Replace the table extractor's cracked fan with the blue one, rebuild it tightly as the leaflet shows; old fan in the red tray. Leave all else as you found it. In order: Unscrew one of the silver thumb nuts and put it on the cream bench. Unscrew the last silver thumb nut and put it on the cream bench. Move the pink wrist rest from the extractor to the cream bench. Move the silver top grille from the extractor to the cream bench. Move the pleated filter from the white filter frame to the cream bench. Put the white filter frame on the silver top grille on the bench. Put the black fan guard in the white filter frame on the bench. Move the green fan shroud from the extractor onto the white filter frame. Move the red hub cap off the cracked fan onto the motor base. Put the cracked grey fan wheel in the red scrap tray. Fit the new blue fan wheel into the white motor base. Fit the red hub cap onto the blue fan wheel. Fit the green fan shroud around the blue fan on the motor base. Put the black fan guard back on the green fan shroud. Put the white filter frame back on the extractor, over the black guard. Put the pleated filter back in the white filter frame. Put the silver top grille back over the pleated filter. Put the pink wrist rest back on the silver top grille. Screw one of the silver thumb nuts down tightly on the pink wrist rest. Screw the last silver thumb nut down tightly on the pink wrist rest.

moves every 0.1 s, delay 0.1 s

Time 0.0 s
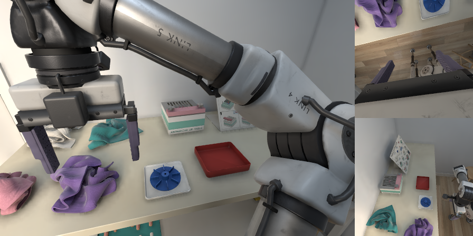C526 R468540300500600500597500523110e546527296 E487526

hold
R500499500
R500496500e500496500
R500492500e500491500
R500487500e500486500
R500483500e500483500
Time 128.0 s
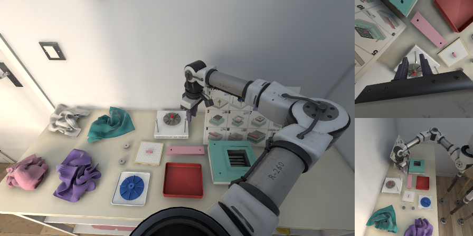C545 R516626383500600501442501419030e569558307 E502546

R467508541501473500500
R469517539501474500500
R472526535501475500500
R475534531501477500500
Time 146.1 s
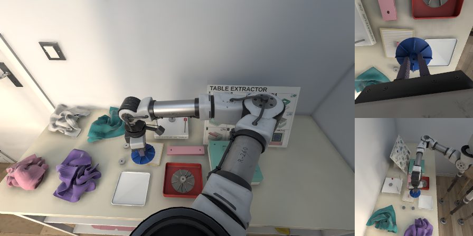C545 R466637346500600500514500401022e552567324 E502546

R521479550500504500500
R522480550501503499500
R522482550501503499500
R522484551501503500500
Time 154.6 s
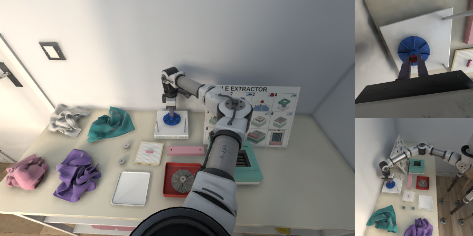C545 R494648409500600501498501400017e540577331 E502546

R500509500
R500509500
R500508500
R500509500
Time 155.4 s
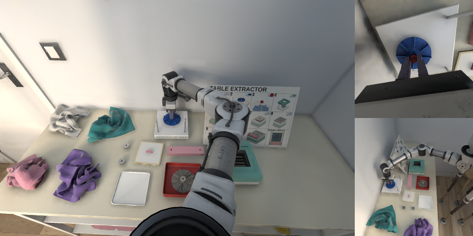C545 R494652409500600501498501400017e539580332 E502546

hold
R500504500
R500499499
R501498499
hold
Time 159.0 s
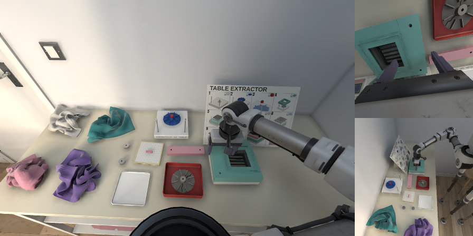C545 R548644342501600501400501502087e590566264 E502546

R500500500
hold
R500501500
R500505500
R499511500
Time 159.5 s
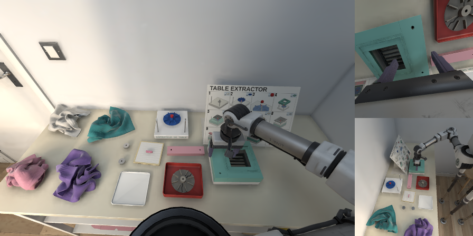C545 R549644342501600501400501502087e590566264 E502546

R499518500
R499522501
R500516500
R500507500
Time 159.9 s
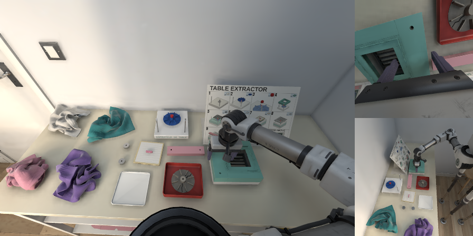C545 R548652342501600500400501502087e590569265 E502546

hold
R500500500500500500474
hold
hold
hold
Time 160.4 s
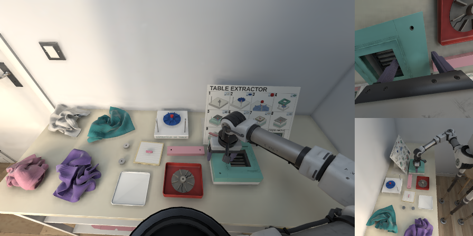C545 R548652342501600500400501502087e590570265 E502546

hold
hold
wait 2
R500494500
R500486500
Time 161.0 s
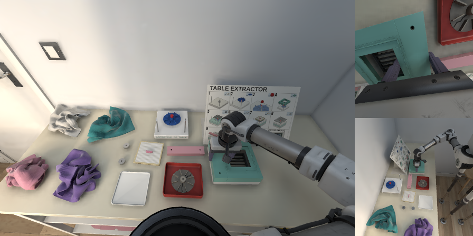C545 R548652342501600500400501502072e590570265 E502546

R501471500
R501458500500499499500
R497456500500495499500
R490462500500490500500
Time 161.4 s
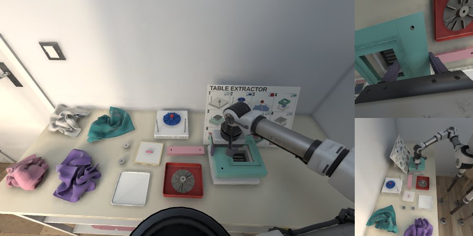C545 R548639342501600501400501501072e589564264 E502546

R477467500499484500500
R466468501499479500500
R457470503500475500500
R454473506500474500500
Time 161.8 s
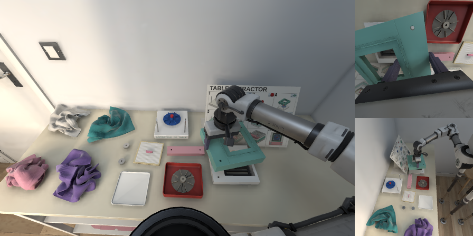C545 R538626342501600500403501476072e588556266 E502546

R453474510500473500500
R454475515500473500500e485495541
R456476521500472500500
R458478526500471500500
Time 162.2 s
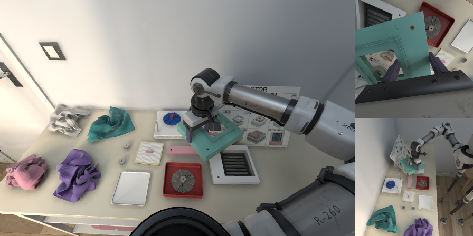C545 R518615347501600500419501442072e583552281 E502546

R461480532500470500500
R465484537500470500500
R470490543500471500500
R474497547500472500500
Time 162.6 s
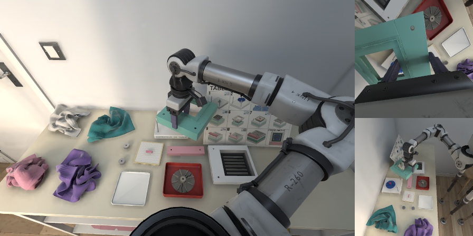C545 R503608360501600500451500413072e572552300 E502546

R480508547501474501500
R486518544501476501500
R491527541501479500500
R493532538501482500500
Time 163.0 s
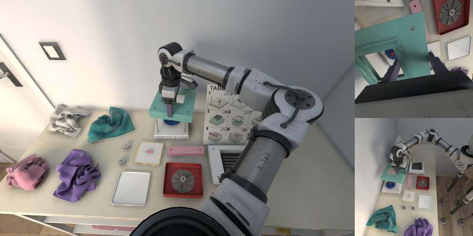C545 R495613381500600499488499401072e558559318 E502546

R496530528501489500500
R499523517
R501512507
hold
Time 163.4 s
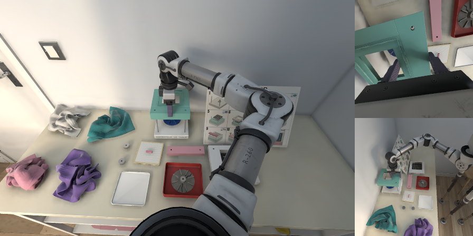C545 R493623389500600499498499400072e554564322 E502546

hold
hold
R501504500
R501508500
R501512500500501500500
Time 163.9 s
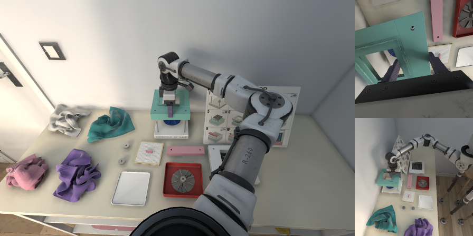C545 R494623389500600500498500400072e554565322 E502546

R500513500
R500513500
R500511500501500500500
R500507500
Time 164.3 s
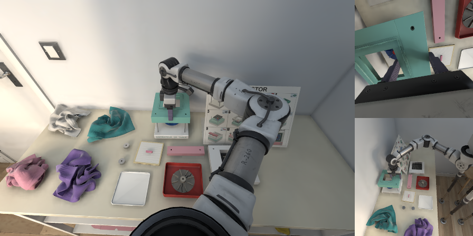C545 R494629389500600499497499400072e554567322 E502546

hold
hold
hold
R500510500
R500521500
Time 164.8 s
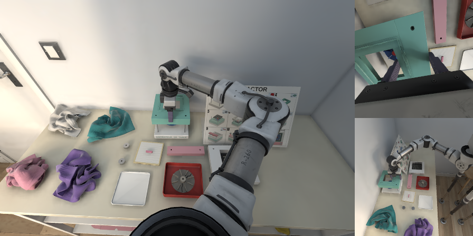C545 R494631389500600500497500400072e554568322 E502546

R500529500
R500530501
R500531500
R500530500
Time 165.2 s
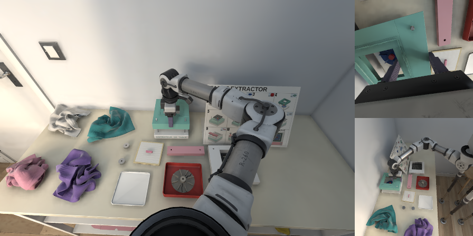C545 R494643389501600500497500400072e554575323 E502546

R500524500
R499516500500500500512
R500507500
R500502500
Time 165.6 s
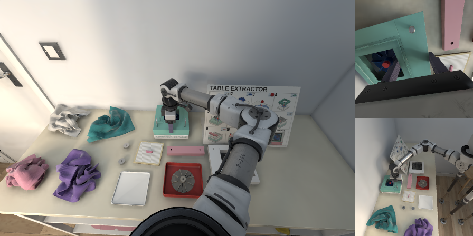C545 R494652389501600500497500400072e553578323 E502546

hold
hold
hold
hold
hold
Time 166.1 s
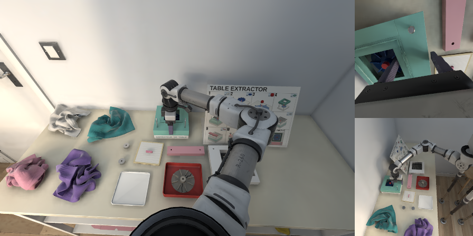C545 R494652389501600500497500400084e553579323 E502546

R500495500
R500489500
R500482500
R501478499
R506473497
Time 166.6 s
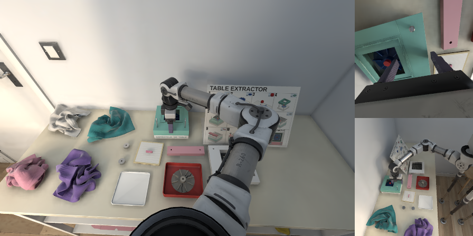C545 R494648389501600500497500400084e554576323 E502546

R513468493
R524468485
R534471479500500500488
R541477474
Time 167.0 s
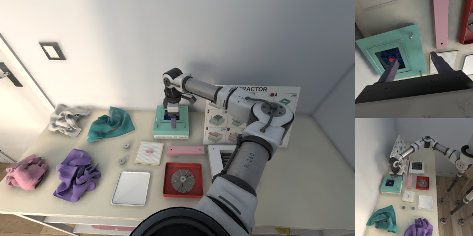C545 R501635385501600500497500400084e562568316 E502546

R544481472e534492463
R546487471
R547492470500499500500
R546499470
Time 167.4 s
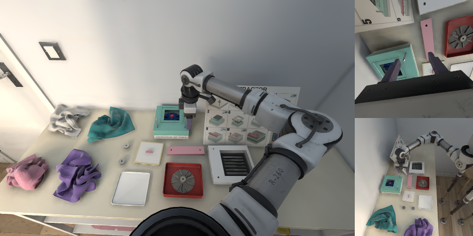C545 R516628375501600501497501400072e572566304 E502546

R546504470
R545511471
R545516472
R543522473
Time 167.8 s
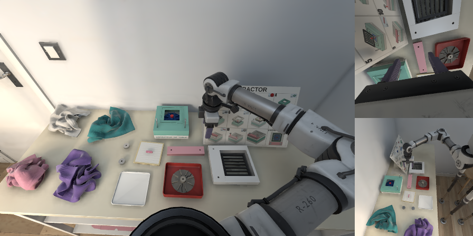C545 R538630361501600501498501400072e585567282 E502546

R541526474
R540529474
R539530475500500500500
R537532476
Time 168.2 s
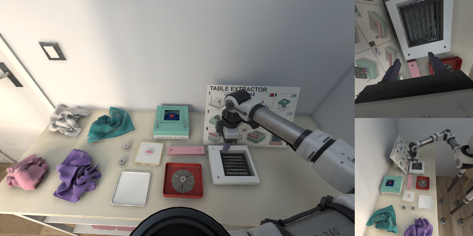C545 R553640351501600500498500400072e589571270 E502546

R534532478
R526527484
R515520491
R507511496e500510495
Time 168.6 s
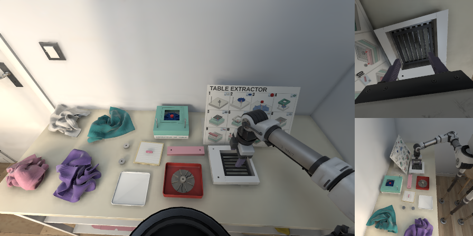C545 R567652342501600500498500400072e591576257 E502546

Re500506498
hold
hold
hold
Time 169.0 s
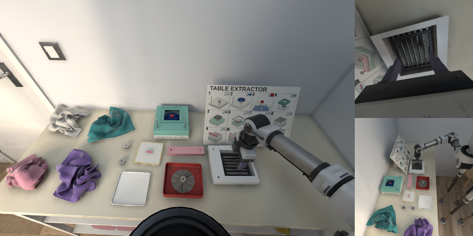C545 R568655341501600500498500400072e591578256 E502546

hold
R500506499
R499511499
R499516499
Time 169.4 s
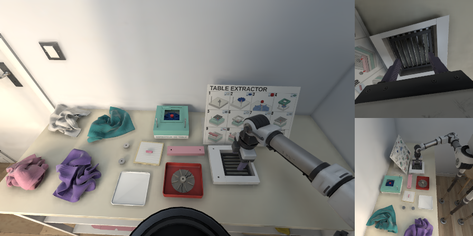C545 R568657341501600500498500400072e591579256 E502546

R500518500
R500518501
R500515500
R500509500
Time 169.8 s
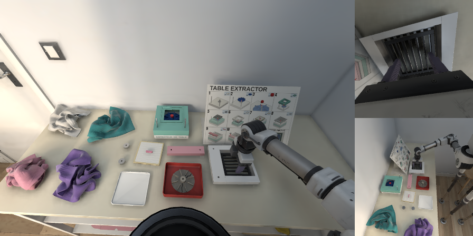C545 R568663341501600500498500400072e591582257 E502546

hold
hold
R500500500500499500484
hold
hold
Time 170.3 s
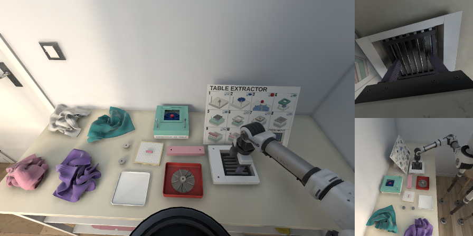C545 R568665341501600500499500400072e591583257 E502546

hold
hold
hold
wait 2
R500492500
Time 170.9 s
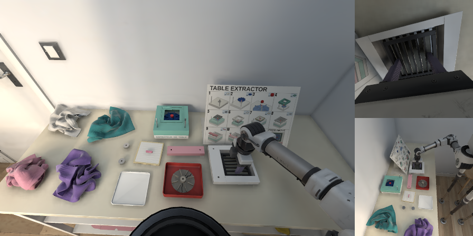C545 R568665341501600500499500400067e591583257 E502546

R500484500
R500477500
R499473501500499500500
R495465505500493500500
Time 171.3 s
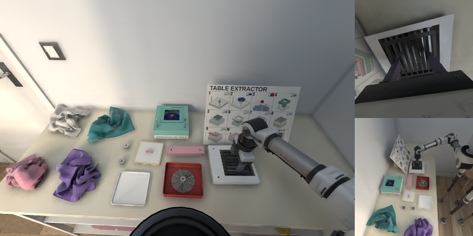C545 R568658341501600500499500400067e591580257 E502546

R489457510500486500500
R481454517500482500500
R475454523500480500500e496480525
R472456526500479500500e494484531
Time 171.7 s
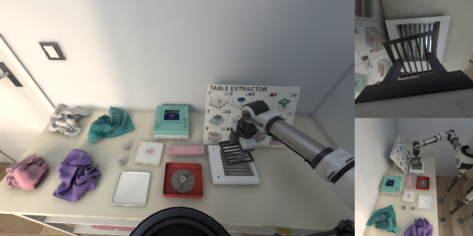C545 R563641346501600501519500402067e591571260 E502546

R470458528500479500500
R468461529500480500500
R467462530500480500500
R466465532500479500500
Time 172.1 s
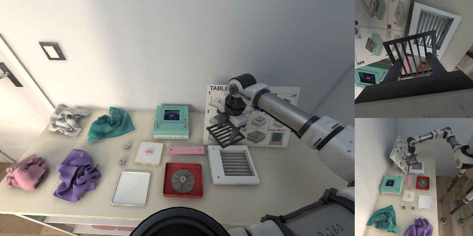C545 R550624358501600501546500411067e587564274 E502546

R464468534500479500500
R461475536500479500500
R460480538500480500500
R458488539500480500500
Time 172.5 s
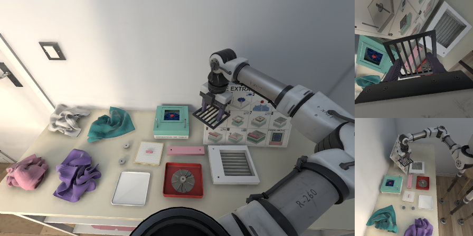C545 R534611372501600500571500429067e580559291 E502546

R457496539500480500500
R457506539501479500500
R458514539501479500500
R459522537501479500500
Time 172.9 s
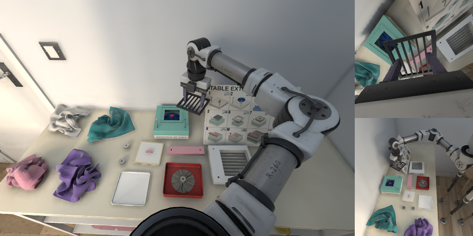C545 R515611390500600500590500456067e563560314 E502546

R461527535501480500500
R464534532501480500500
R468540530501480500500
R474548524501481500500
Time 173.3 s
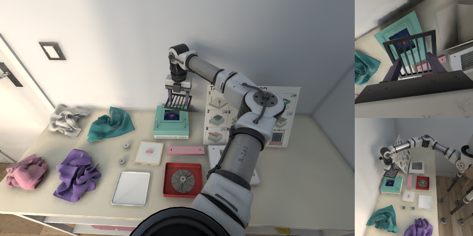C545 R501622402500600500598500480067e551565324 E502546

R481551518501485500500
R489546510501491500500
R495536505
R500520502
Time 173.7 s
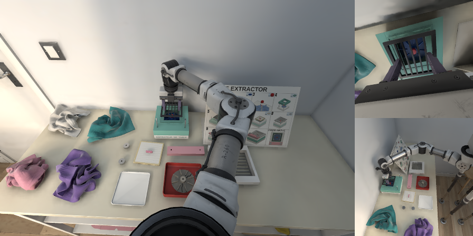C545 R494642409501600501600499498067e540577331 E502546

R500508500
R501501500500500500500
hold
hold
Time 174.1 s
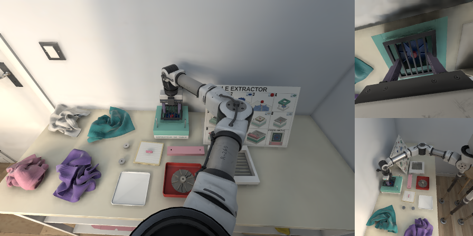C545 R494644409500600501600500498067e540578331 E502546

R500505499
R500510498
R500512498
R500509500
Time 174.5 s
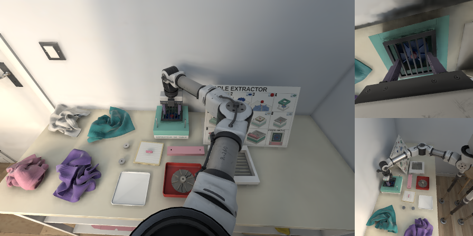C545 R494647409500600501600500498067e540579331 E502546

R500505500
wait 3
R500501500500500500510
R500501500500500500505
hold
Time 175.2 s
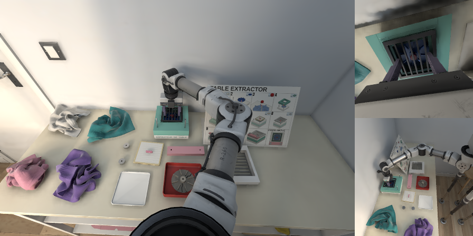C545 R494648409501600501600499498067e540580331 E502546

hold
hold
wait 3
R500490500
R500478500500502500500
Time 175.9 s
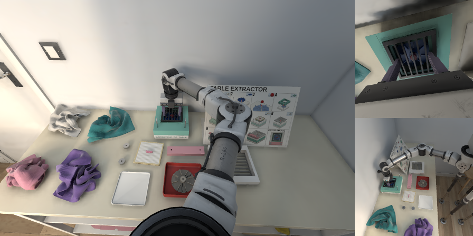C545 R494649408501600501600499498072e540580331 E502546

R504467495500516500500
R510464488500532500494
R517463480500544500500
R521465474499549500500
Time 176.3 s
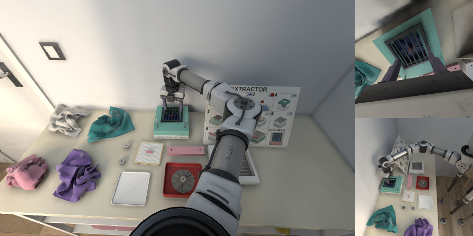C545 R498634404501600501592500461072e546572328 E502546

R525474468499549500500
R528484464499548500500
R530496461500549500500
R532504459500551500500
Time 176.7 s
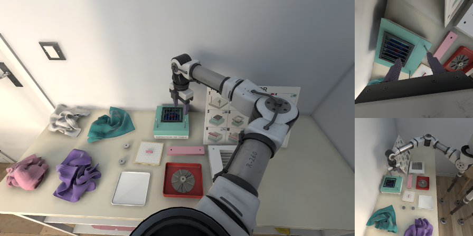C545 R507626392501600501554500416066e557567320 E502546

R532511458499552500500e535502464
R531515459499552500500e533505462
R530519460499553500500e530504461
R530521460500553500500
